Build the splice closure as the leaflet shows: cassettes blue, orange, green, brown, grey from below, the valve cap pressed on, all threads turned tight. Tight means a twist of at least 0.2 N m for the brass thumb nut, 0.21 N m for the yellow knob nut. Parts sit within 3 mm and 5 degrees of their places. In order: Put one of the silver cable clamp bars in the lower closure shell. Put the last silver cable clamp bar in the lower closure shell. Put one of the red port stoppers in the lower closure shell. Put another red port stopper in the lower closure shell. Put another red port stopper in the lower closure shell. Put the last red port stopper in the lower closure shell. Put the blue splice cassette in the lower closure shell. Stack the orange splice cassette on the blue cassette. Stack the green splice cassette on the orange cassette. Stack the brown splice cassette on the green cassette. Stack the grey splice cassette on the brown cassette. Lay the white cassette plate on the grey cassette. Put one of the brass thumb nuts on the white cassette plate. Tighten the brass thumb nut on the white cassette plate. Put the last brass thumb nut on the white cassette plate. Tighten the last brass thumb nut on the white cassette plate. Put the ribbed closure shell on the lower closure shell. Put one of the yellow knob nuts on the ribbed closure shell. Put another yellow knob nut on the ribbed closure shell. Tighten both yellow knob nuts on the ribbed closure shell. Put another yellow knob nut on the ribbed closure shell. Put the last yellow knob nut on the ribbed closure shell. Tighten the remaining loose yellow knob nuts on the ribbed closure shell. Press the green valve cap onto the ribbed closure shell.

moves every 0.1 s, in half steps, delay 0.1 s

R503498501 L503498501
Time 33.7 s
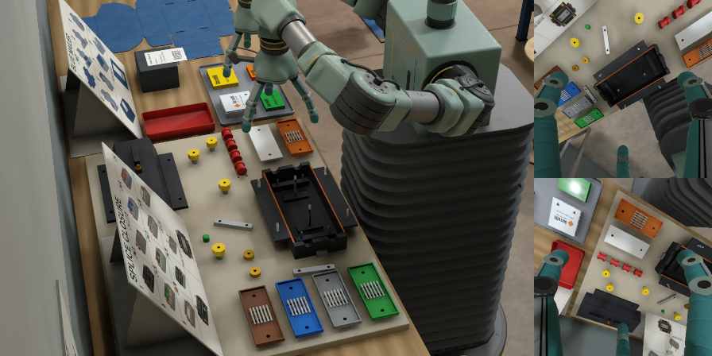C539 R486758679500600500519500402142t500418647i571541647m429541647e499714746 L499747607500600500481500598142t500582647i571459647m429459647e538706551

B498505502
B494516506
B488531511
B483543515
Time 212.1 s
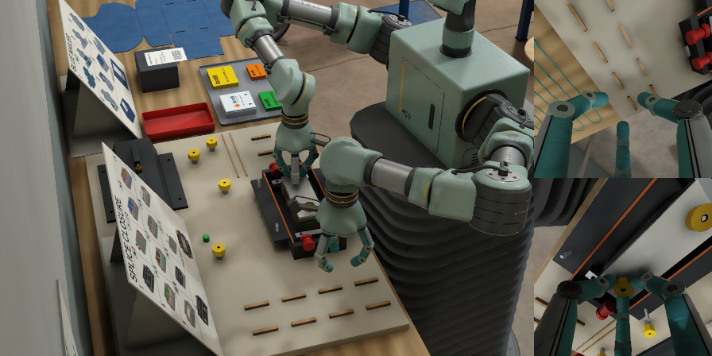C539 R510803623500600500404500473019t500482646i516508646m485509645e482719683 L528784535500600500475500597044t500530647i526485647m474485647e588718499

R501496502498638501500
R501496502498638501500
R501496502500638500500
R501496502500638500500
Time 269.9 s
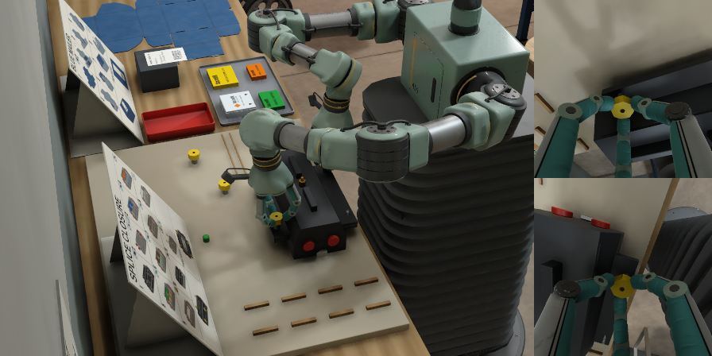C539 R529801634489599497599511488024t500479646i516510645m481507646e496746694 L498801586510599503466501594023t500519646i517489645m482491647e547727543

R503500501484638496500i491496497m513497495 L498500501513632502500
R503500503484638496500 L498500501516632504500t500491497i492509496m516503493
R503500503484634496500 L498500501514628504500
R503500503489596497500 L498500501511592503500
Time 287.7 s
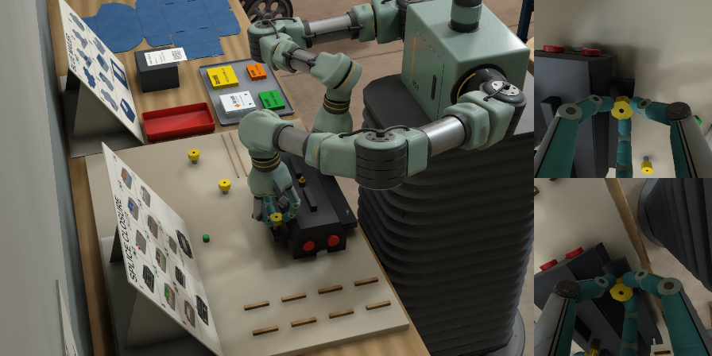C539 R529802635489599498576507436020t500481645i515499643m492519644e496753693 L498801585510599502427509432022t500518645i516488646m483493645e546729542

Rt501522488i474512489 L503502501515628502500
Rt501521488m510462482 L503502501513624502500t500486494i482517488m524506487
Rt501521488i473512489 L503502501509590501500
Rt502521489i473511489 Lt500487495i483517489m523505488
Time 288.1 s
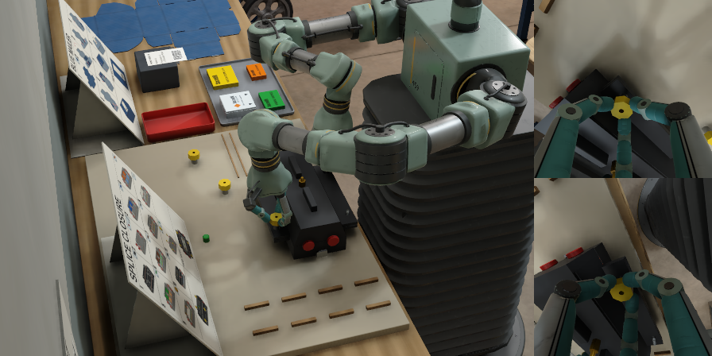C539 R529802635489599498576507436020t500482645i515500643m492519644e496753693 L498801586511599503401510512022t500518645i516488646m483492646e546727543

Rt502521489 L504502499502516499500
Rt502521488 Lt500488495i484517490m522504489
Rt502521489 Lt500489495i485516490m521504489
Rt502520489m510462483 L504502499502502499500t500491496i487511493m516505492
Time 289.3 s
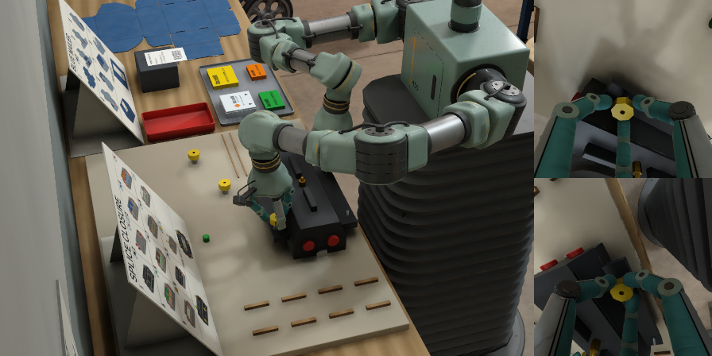C539 R529802635489599498576507436020t500482645i515500643m492519644e496753693 L498802586511599503404510524031t500523646i521486646m479489647e546727542

Rt502520488 L500490500496466499500t500502500
Rt502520489i473510488 L498486501491430499500t500498501i499503500m504501500
Rt502521489m510462483 L500488500489402497500t500497501i497503500m505502500
Rt502521488m510462482 L500496500489392497500
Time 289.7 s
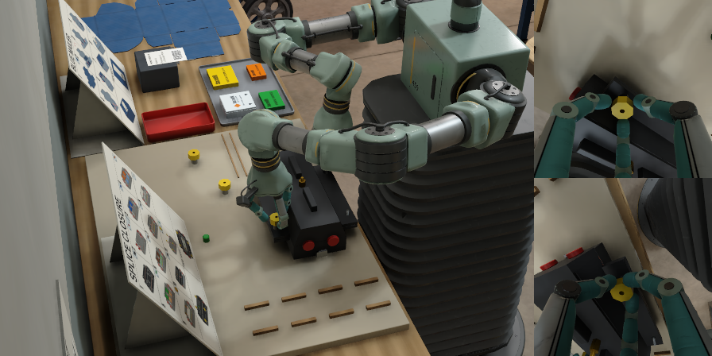C539 R529802635489599498576507436020t500482645i515500643m492520644e496753693 L497800585511599502401511498031t500523646i521488646m479488647e546727542

Rt502521488i472510488 L503504501489390497500t500495500i496502500m500501500
Rt502521488i473510488m510462483 L503508501489398499500i496502500
Rt502521488 L504508501496462499500t500497499i497502499m505503498
Rt502521488 L505504503504540501500t500491495i487507493m514508493
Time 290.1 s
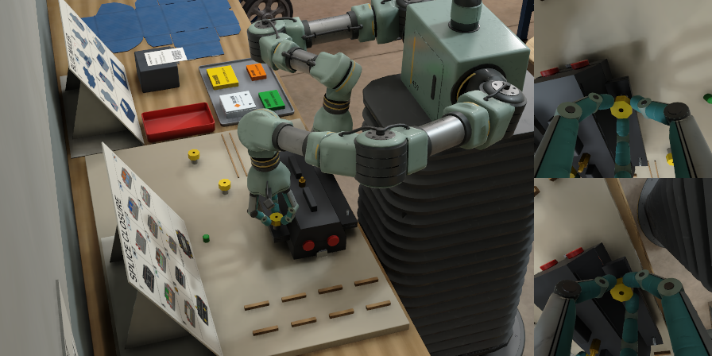C539 R529802635489599498576507436020t500482645i515500643m492520644e496753693 L497801585510599503422510438026t500519647i519490647m480489647e547730542

Rt502520488 L503500503511598503500t500484491i479511487m523513487
Rt502521488 L503498503513620502500t500483491i478512487m524513486
Rt502520488m509463483 L503498501513624502500m524512486
Rt502521488m510462483 L503496501513624502500t500479489i475514484m529514482
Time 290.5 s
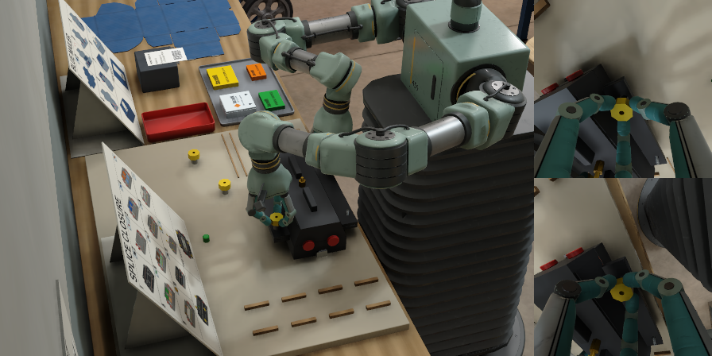C539 R529802635489599498576507436020t500482645i515500643m492520644e496753693 L498802585511599503401511489022t500518646i516490645m481491646e546728542

Rt502521488 L503496501514622504500i476515484m530513481
Rt502521488 L503496503514622504500i478517484m531512481
Rt502521489 L504496501514624504500t500480489i480519485m532509482
Rt502521489 L504496501514624504500t500481490i482522486m532505483
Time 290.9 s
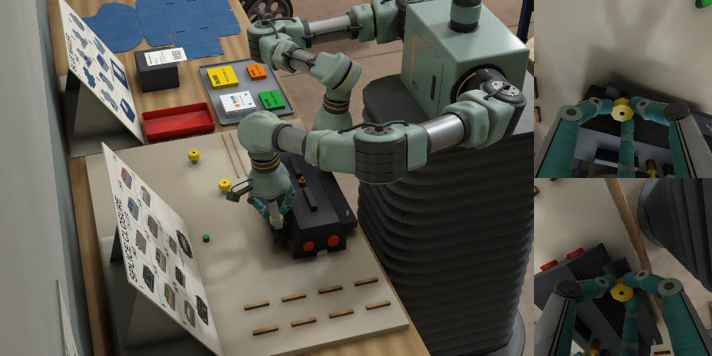C539 R529802635489599498576507436020t500482645i515500643m492520644e496753693 L497802586511599503421507560021t500517645i513486645m480497646e546727543

Rt502521489 L504496499513624502500t500482490i484523486m532502483
Rt502520488 L502496499513624502500t500483491i486524487m531499485
Rt502519489i474510489m510463483 L502496499513624502500i489527488m530495486
Rt502519489m509463484 L501496497514618504500t499484491i490528488m530494486
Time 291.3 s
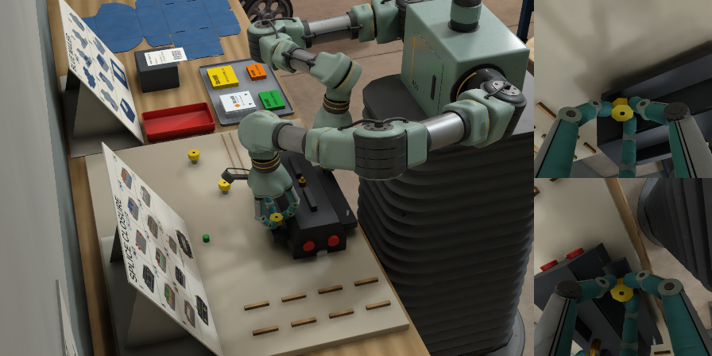C539 R529802635489599497576507436020t500482645i514501643m491520645e496753693 L498802586511599503484499599022t500517645i511484644m480500645e546725543

Rt502519489i475510489 L501496497509586503500t499484492i492529489m530492487
Rt502519489 L501496497505546503500t499484492m530490487
Rt502519490 Lt499484492i493530489
Rt502519489 Lt499484492m530490488
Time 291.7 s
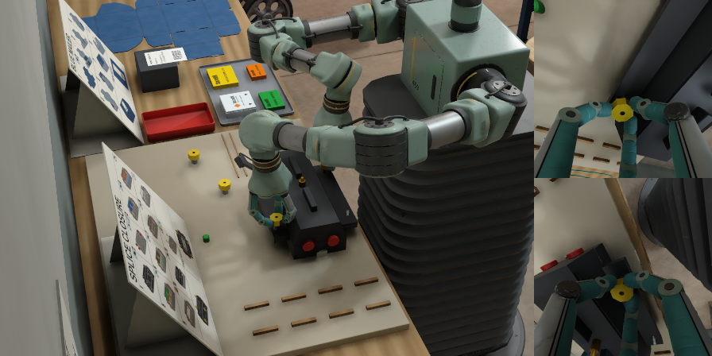C539 R529802635489599497576507436020t500482645i514501643m491520645e496753693 L498802586510599503530494595022t500518646i510483644m480501645e546725543

Rt502519489 Lt499484492
R499496496498504501500t502519490 Lt499484492i493529489
R499496496496526501500t502519489 Lt499484492
R499496496494548500500t502519489 Lt499484492m529490488
R499494496494546500500t502519489m509463484 Lt499484492
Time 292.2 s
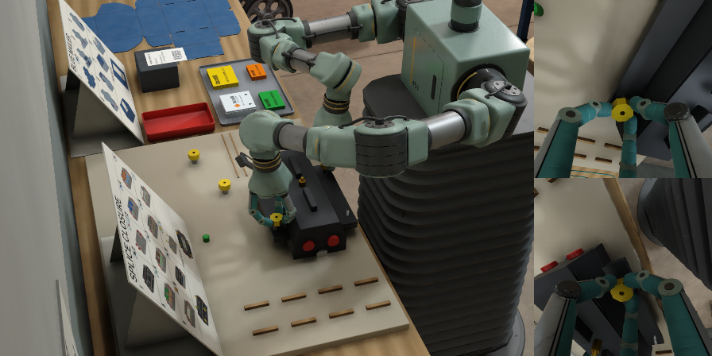C539 R529802635489599497574506433020t500482645i514501643m492520645e496753693 L498802586510599503530494595022t500518646i511483644m480501645e546725543

R498494494496528501500t502519490 Lt498484492
Rt502518490m510462483 Lt498484492i493529489
Rt502517490 Lt498484492
Rt502517490 Lt498484492
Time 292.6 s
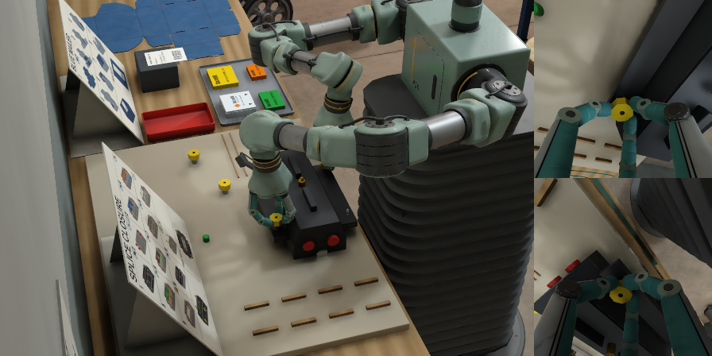C539 R530802636490599498558505419017t500484644i512501642m492520644e497755693 L498802586510599503530494595022t500518646i511483644m481501645e546725543

R494496494496504501500t502517490 Lt498484492
R494496494494524502500t502517490 Lt498484492
R494496494492548500500t502518490i477510490 Lt498484491
R494496494494546500500t502517490 Lt498484491
R493498492494528502500t503516491 Lt498484491
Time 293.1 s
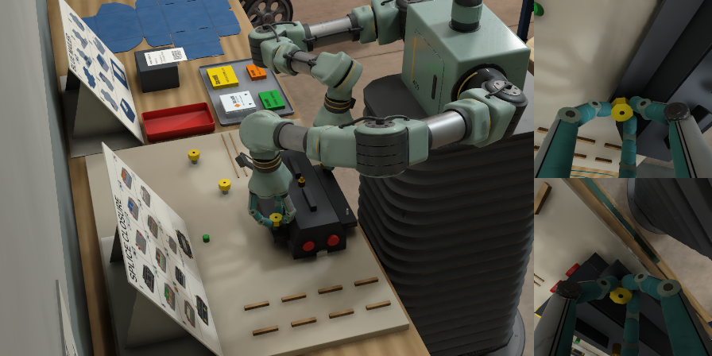C539 R530802636490599498544503410015t500486643i511499642m495520643e497758693 L498802586510599503530494595022t500518646i511483644m481500645e546725543

Rt502516491m505462485 L499496498t498483491m529490488
R494498494t502515492i479512493m504463487 Lt498482490i491531487m529491487
Rt502515492i480512493m503464488 Lt498482490i490532487m530491487
Rt502512494i484509495m506472490 Lt498485492i491526490m524492490
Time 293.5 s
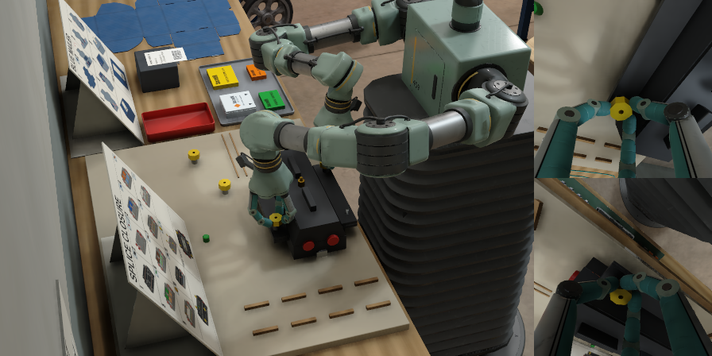C539 R530802636489599498537502407014t500485643i510498641m497520642e497758692 L498802586510599503530494595021t500518645i513483645m483500645e546725543

Rt501505498i496501499m504490497 Lt499494497i494508497m508500497
Rt500499500i501501500m500501500 Lt500501500i500499500m499499500
Rt500499499i502502500m498501500 Lt500502500i502499500m498498500
Rt500498500i502503500m496501501 Lt500503500i504499500m498497500
R497498497498500501500t500497500i501504500m494501501 Lt500503500i505499501m498496500
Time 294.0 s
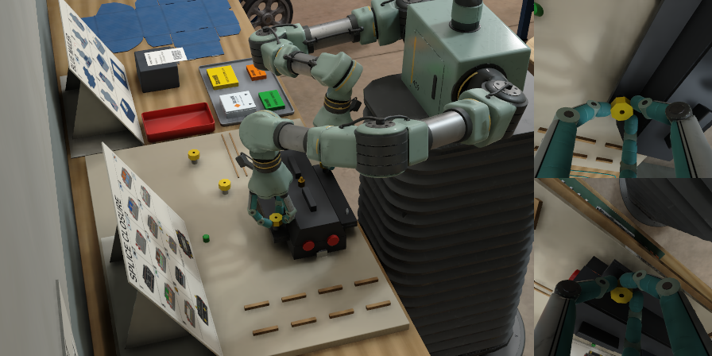C539 R529802635489599498537502407021t500483644i515497642m499523641e497758692 L498802586510599503531494595027t500521646i513481645m479501645e546725543

Rt500493501i505510502m485498503 Lt500504500i506501501m495493500
Rt500491502i506513503m481493504 Lt500504500i506504501m498486501
R501496497t500494502i507515504m481493504 Li505505501m498487501
Ri504512503m489493502 Li504504501m501492501
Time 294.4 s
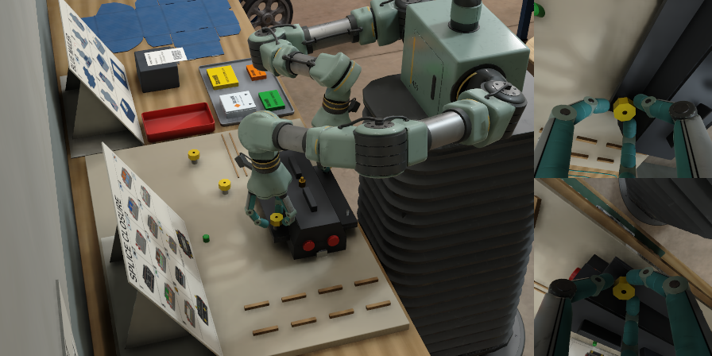C539 R528802635489599497536501407033t500475645i521507644m483519645e497758693 L497802585510599503531494595035t500525646i520483646m475492646e546725543

R504494501i501505502m497496501 L503494503
R505476503i499500500 L501476502t500500501
R508454504500496500500i499498500 L497456505m501500500
R508444504501476497500 L481454527
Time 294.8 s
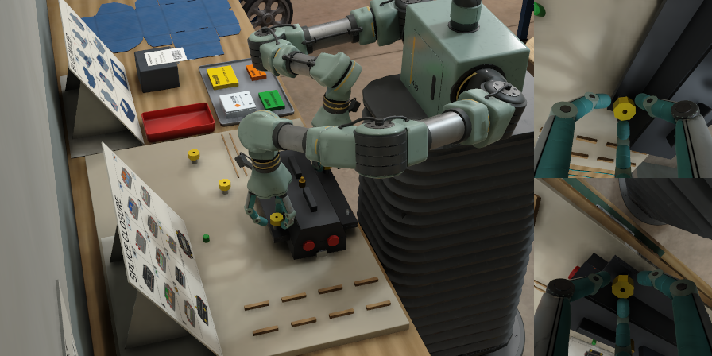C539 R529801634489599497537501407039t500473646i524515647m476514647e497757692 L498801585510599503531494595037t500526646i522486646m476487646e546724543

R506448505503448495500 L463472555499498503500
R501456504504414492500 L444498590497498505500
R497462505506388492500t500497500i503502500m497501500e494456523 L430516612498496507500
R499464503508372493500e497448518 L423524624497496509500
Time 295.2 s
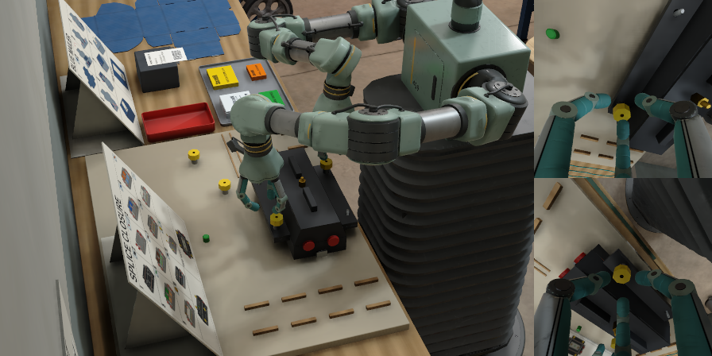C539 R530792635492600496560501420038t500473646i523513647m477514647e496749693 L492796593509600502530495595037t500526647i522486646m476486646e542721551

R500466500508370493500e500444513 L424526626497494509500t500504499i503499500m498499500
R502468499509388495500m499501500e502444506 L426524625497496511500
R502476499508412498500e503458501 L428524620499496511500t500503500i503499500
R502486499504446499500 L439520602499496509500
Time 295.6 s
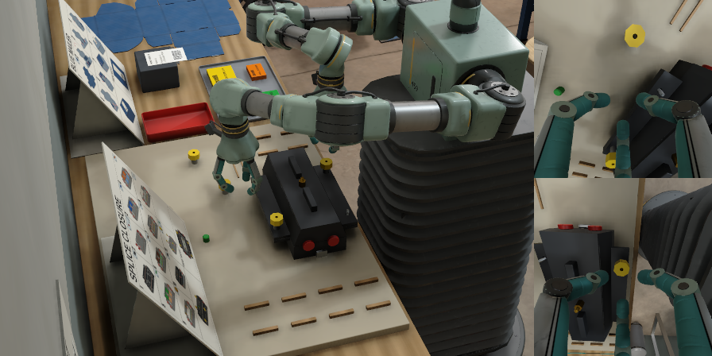C539 R529786635500600499600500492044t500470646i526515647m474515647e496738695 L476801618504600500528499596042t500529646i525486646m475486646e527728578

L453516579
R503498501 L472508546499498504500
L489502520
hold
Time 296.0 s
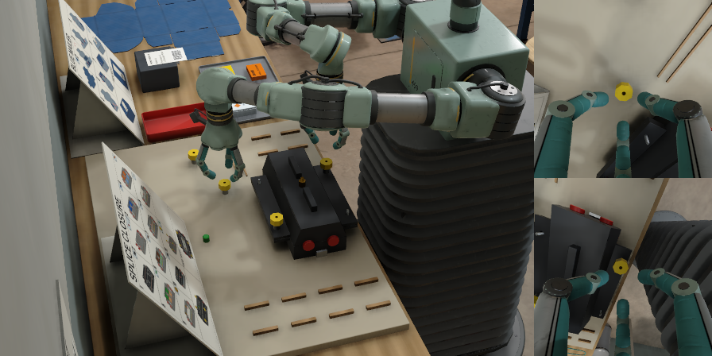C539 R529785635500600500600500509044t500470646i526515647m474515647e496736695 L467804631501600500526500597043t500530647i526485646m475485646e524732591

L504498499
hold
hold
hold
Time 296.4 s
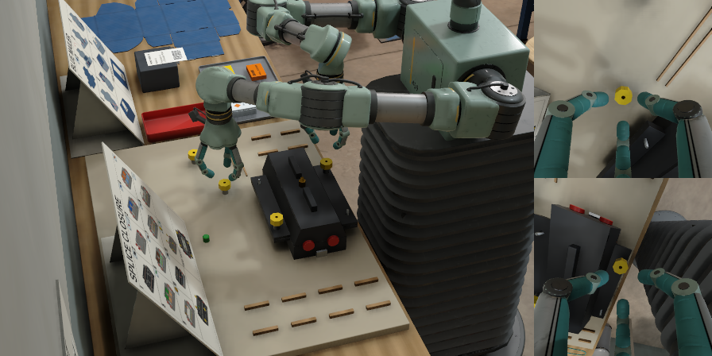C539 R529785635500600500600500508044t500470646i526515647m474515647e496736695 L467804631500600500526500597043t500530647i526485646m475485646e524732591

R488498521 L503516501500480500500
R469498543 L504534501501464502500
R446498575 L504546501501468502500
R429496597 L504544501t500495500i497502500m503502500
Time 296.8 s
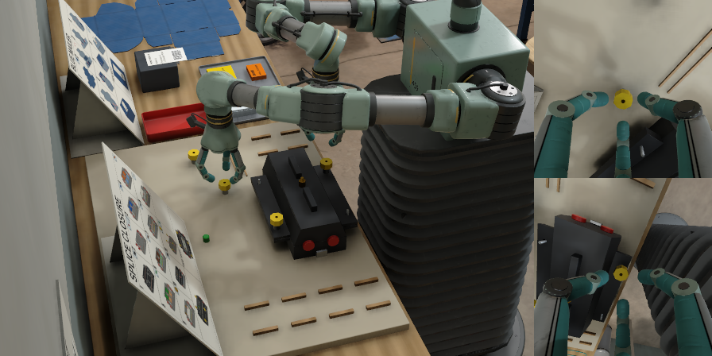C539 R524785641500600500600500508044t500470646i526515647m474515647e496736704 L467809631500600500511500599043t500530647i526485646m475485646e524735591

R422496612 L503528501500496500500i491505500m508505500
R419496617 Lt500495500
R419498617 L504500501t500495500i496502500m504502500
R418498613 Lt500495500i497502500m503501500
